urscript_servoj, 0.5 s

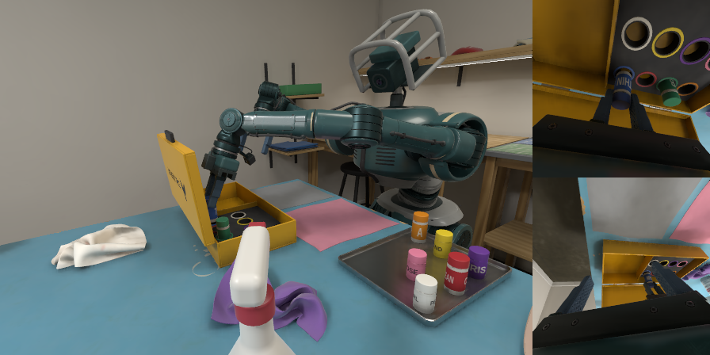R joints 125 56 -98 114 -81 76 -145, 466 -185 167, 46 21 -86, -43 90 0, 100. L joints 106 -4 -104 41 -87 76 -130, 663 -1 87, 42 3 -91, -7 100 0, 28. Torso joints 260. Base. Camera 792 669 338, -38 -88 -29, -91 41 -6
servoj([2.1763, 0.9711, -1.7096, 1.9955, -1.4091, 1.3256, -2.5301]) # right
rq_move(23) # right
servoj([1.8536, -0.0716, -1.8195, 0.7225, -1.5136, 1.3234, -2.2730]) # left
rq_move(190) # left
set_torso([0.260])
set_base([0.000, 0.000, 0.0000])

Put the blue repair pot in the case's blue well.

servoj([1.8330, -0.0620, -1.8307, 0.7494, -1.5275, 1.2993, -2.2506]) # left
rq_move(204) # left
